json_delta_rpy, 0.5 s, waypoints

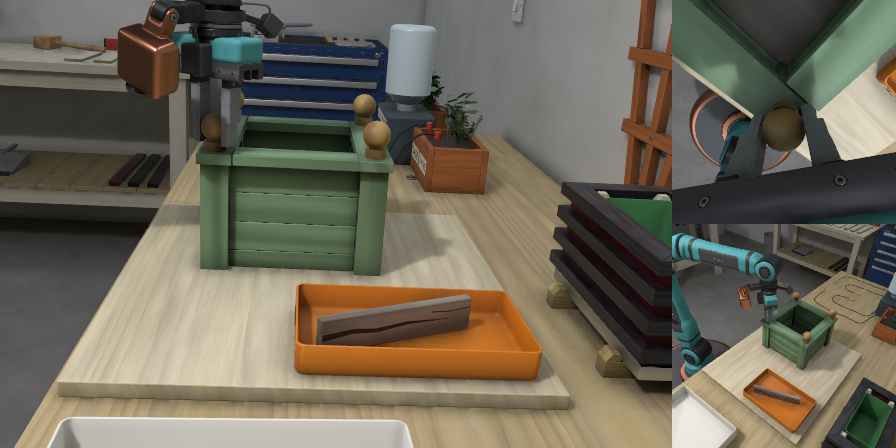R 494 105 198, 0 0 -100, 78 -62 0, 34. Camera 542 -795 396, 12 94 -33, 99 -10 6

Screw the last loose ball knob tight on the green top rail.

{"arm": {"position": {"x": 0.6, "y": -0.7, "z": -0.1}, "rotation": {"roll": 0.0, "pitch": 0.1, "yaw": -1.4}, "grip": 0.72}}
